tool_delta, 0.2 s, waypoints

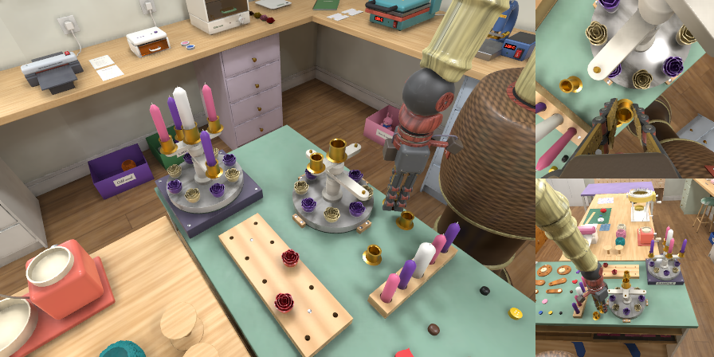R 259 569 493, -1 100 0, 14 0 99, 27. Camera 639, -5 70 71, 100 7 0

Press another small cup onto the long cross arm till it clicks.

R506514445500500487491
